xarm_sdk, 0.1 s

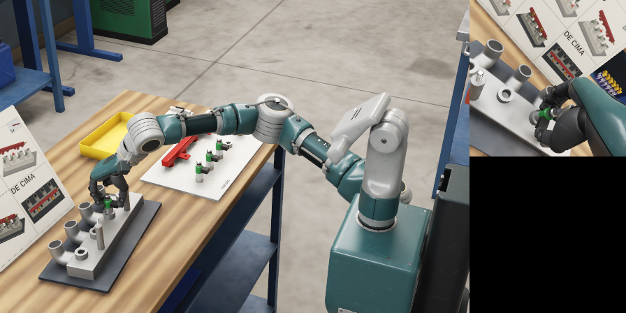R 681 -30 94, -3 -4 -100, 98 18 -4, 27, tips 15 24 124, 25 65 125, 4 69 125, -10 43 56, -22 42 51. Base. Camera -80 1056 1053, 32 -78 -54, -92 -38 1
arm.set_servo_cartesian([680.8, -30.2, 93.8, -177.8, 2.0, 100.3])
arm.set_gripper_position(243)
arm.move_thumb(15.4, 24.3, 124.0)
arm.move_index(24.6, 65.0, 125.0)
arm.move_middle(4.4, 68.6, 125.1)
arm.move_ring(-10.0, 42.7, 56.0)
arm.move_little(-21.9, 42.2, 50.9)
base.move(0.0, 0.0, 0.0)

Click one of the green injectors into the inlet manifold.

arm.set_servo_cartesian([679.9, -30.1, 81.3, -177.6, 2.0, 100.3])
arm.set_gripper_position(111)
arm.move_thumb(19.1, 63.6, 108.0)
arm.move_index(20.7, 44.5, 117.3)
arm.move_middle(5.2, 46.7, 115.1)
arm.move_ring(-10.5, 42.2, 56.4)
arm.move_little(-21.4, 41.9, 51.3)
base.move(-0.1, -0.2, 0.0)
